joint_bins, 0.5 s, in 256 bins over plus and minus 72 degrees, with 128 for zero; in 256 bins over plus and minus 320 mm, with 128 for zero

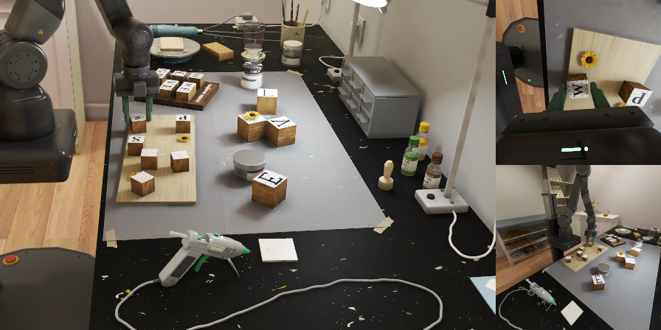R joints -27 32 126 0 22 105, 336 66 48, 0 0 -100, 98 20 0, 46. Torso joints 416. Base. Camera 371 -1443 764, 15 86 -49, 99 -15 5

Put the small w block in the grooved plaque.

128 130 128 128 126 128 72 128 128 128 128
